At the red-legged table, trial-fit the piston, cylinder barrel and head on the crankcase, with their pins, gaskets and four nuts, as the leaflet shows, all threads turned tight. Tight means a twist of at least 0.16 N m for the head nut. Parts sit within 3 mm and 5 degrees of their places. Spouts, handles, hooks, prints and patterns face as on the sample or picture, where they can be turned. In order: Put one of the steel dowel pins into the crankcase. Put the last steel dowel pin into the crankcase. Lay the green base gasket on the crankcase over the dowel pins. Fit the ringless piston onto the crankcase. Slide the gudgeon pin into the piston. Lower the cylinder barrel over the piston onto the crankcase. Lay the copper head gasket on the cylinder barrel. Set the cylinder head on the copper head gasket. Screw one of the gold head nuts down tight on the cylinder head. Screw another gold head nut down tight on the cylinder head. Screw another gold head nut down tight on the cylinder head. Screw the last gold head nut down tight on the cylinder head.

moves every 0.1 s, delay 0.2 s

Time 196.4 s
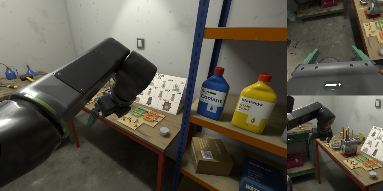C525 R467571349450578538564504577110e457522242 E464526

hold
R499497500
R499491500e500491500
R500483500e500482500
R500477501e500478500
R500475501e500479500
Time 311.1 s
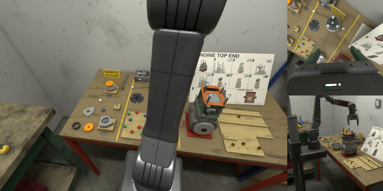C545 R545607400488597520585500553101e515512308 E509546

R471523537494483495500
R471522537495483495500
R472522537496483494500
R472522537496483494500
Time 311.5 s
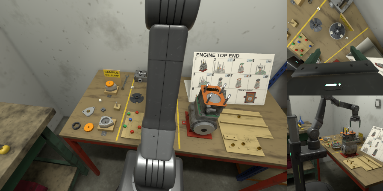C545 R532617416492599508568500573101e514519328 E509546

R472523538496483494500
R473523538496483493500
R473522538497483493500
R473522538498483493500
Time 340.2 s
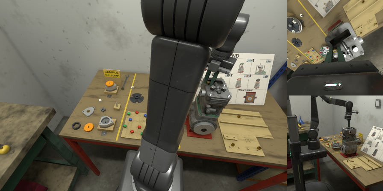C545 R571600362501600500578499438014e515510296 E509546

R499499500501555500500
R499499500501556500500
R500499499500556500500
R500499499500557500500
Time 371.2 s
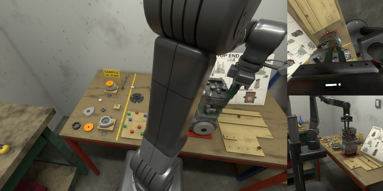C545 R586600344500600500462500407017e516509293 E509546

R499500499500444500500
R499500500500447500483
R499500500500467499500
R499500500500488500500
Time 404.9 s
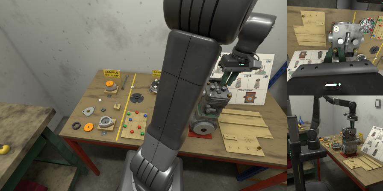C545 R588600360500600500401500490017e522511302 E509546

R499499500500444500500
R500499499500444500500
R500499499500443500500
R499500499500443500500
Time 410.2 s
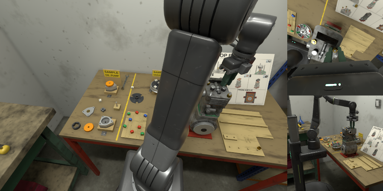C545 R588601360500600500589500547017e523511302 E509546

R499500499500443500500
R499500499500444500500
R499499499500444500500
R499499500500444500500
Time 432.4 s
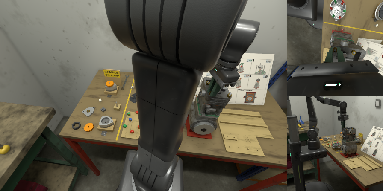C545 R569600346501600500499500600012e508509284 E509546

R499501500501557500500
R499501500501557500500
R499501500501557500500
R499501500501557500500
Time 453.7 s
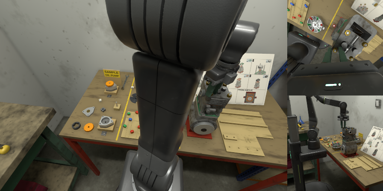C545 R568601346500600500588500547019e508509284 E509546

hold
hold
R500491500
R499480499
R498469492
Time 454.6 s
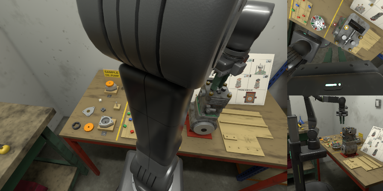C545 R568587342500600500589499546019e505509279 E509546

R497491487
R499496495
hold
R500500500
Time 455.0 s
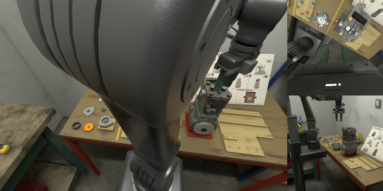C545 R567581334500600500589500547040e499510272 E509546

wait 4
R500500501
hold
hold
R500500500
hold
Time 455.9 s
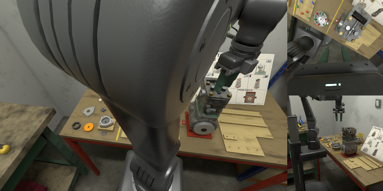C545 R567581334500600500589500546040e499510272 E509546

hold
hold
hold
hold
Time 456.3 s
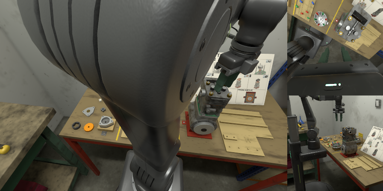C545 R567581334500600500589500546040e499510272 E509546

hold
hold
hold
hold
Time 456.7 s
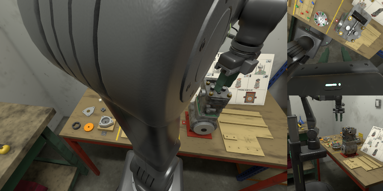C545 R567581334500600500589500546040e499510272 E509546

done
